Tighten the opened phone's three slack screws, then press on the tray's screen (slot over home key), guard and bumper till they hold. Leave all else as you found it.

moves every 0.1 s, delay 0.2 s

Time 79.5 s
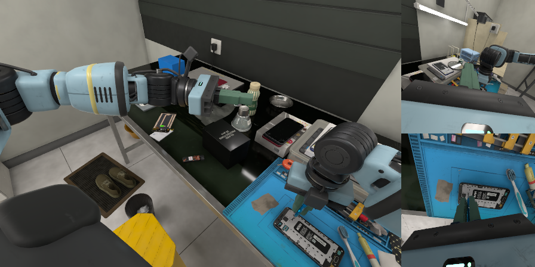C541 R561611308500600500584500445008e602563243 L528555344598500478478500402000e404544328

R501503499499557500500e499508498
R500503499499557500500
R500503499500553500500
R500503499500533500500
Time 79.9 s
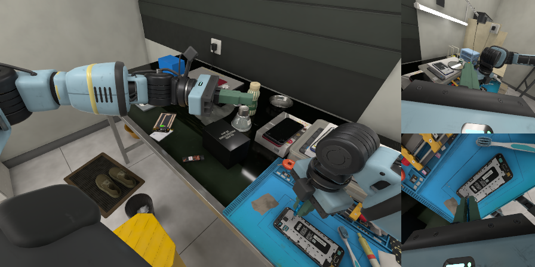C541 R562611307500600500513500401008e601567242 L528555344598500478478500402000e404544328

R500503500500512500500
hold
hold
hold
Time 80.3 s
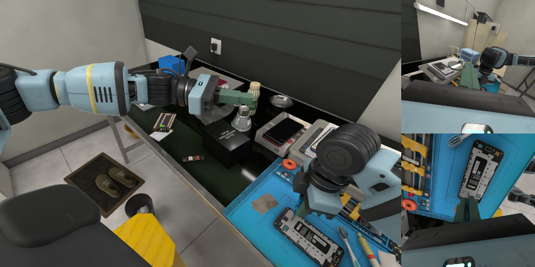C541 R562611307500600500473500404008e600570242 L528555344598500478478500402000e404544328

hold
hold
R500500500
R500498500500496500500
R500497500501477500500e503492501
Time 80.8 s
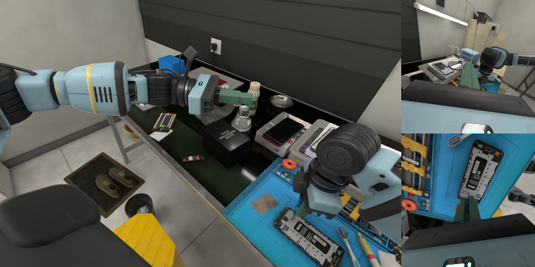C541 R562611307500600500473500404008e600570242 L528555344598500478478500402000e404544328

R501497500501456500500
R501499501500446500500
R500500501500445500500
R499500501501445500500e502490502
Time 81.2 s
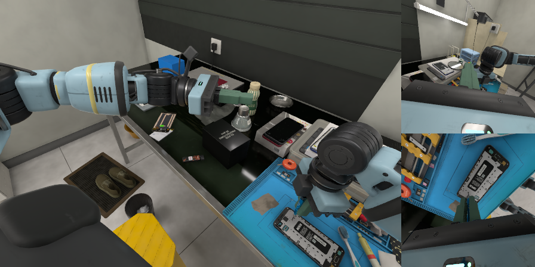C541 R562609307499600500518500402008e601566242 L528555344598500478478500402000e404544328

R499500501501445500500
R499500501501445499500
R498500501501445500500
R498499500500445500500e501492502
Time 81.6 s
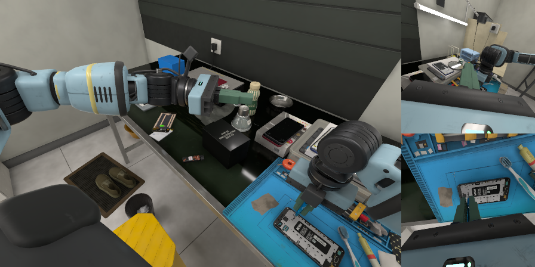C541 R562610307499600500579501439008e602563242 L528555344598500478478500402000e404544328

R499500500500445499500
R499500500501445500500
R498500500501445500500
R499500499500444499500e501493500
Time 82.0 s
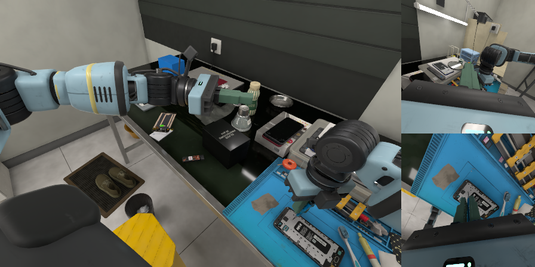C541 R561609307500600500596500529008e602560243 L528555343598500478478500402000e404544328

R499500499500445499500
R499500499501445500500
R499501498500445500500e502494499
R500500499500445500500
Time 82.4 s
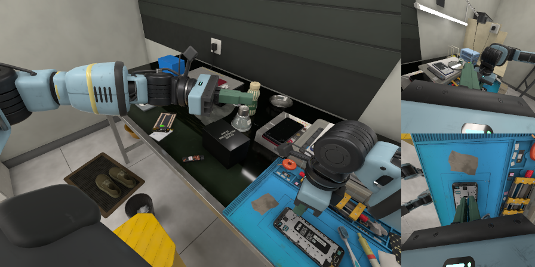C541 R560610307500600500541500591008e603558243 L528555344598500478478500402000e404544328

R500499500501445500500
R501500499501445500500
R501500498501445500500e502494500
R501500499501445500500
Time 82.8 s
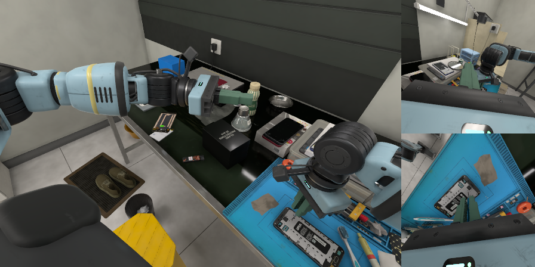C541 R560610307499600500459500591008e603557243 L528555344598500478478500402000e404544328

R501499500501445500500
R501500499500445499500
R502500499500445499500e501495500
R502500500501444500500
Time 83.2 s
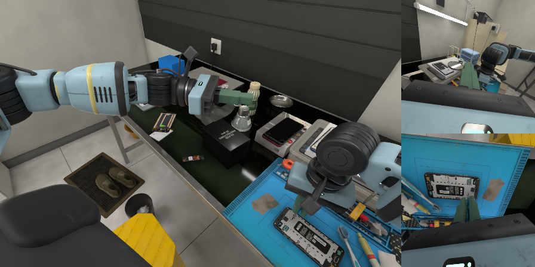C541 R560610306499600500408499540008e604555243 L528555344598500478478500402000e404544328

R502500501501449500500
R500502500500473500500
R499503500500499500500
R500503500500515500500
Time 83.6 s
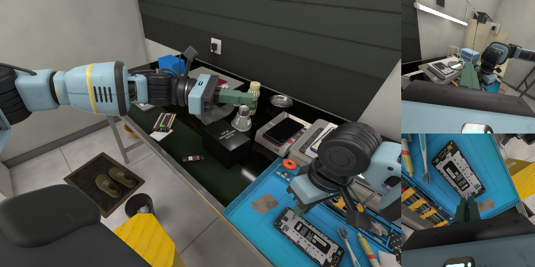C541 R561610306500600500410500456008e604553243 L528555344598500478478500402000e404544328

R500503500500525500500e500500500
R499503500499539500500
R499503500499551500500
R499503500500556501500e499503501
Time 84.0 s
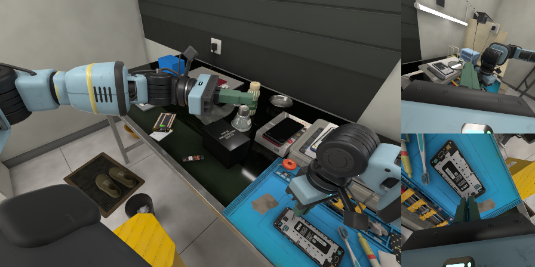C541 R561610306500600500402500482008e604554243 L528555344598500478478500402000e404544328

R499503500500557500500
R499503501499557500500
R499503501499557501500
R499503501499557501500
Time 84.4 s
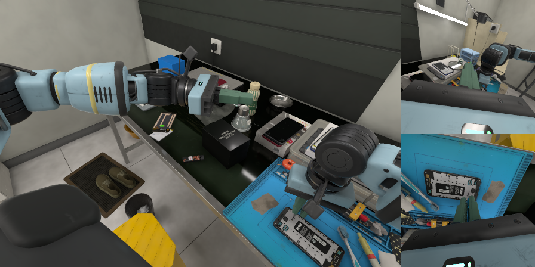C541 R560611306500600501415499553008e604555243 L528555344598500478478500402000e404544328

R499503501499554500500e498504501
R499503501499534500500
R500503500
hold
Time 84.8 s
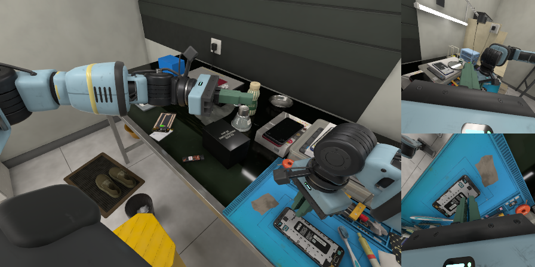C541 R560610307500600500490500599008e603557243 L528555344598500478478500402000e404544328

R500503500500500500500
hold
hold
hold
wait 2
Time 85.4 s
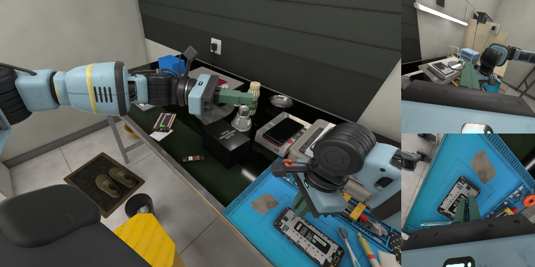C541 R560610307500600500494500600008e603557243 L528555344598500478478500402000e404544328

R500503500500524500500
R500502501500548500500
R500502501499556500500e498505500
R501502501499557501500
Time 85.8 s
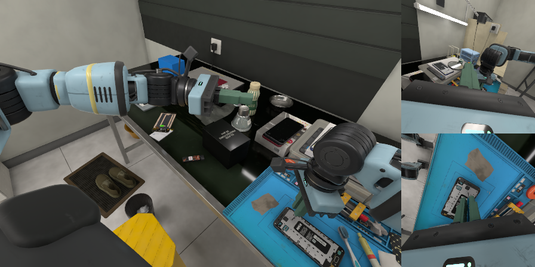C541 R560610307500600500519500598008e603558243 L528555344598500478478500402000e404544328

R501502501499557501500
R501502501499558500500e499507499
R501502501499558500500
R501502500500557500500
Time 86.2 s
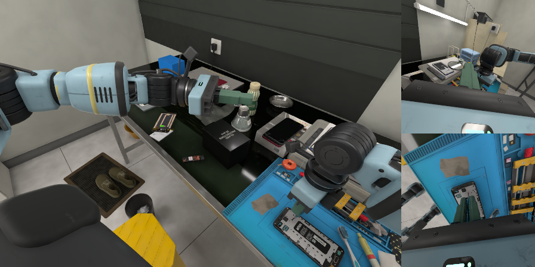C541 R561611308500600500592500540008e602561243 L528555344598500478478500402000e404544328

R501502500500557500500e500506498
R501502500500557501500
R501502499499557501500
R501502499499557501500
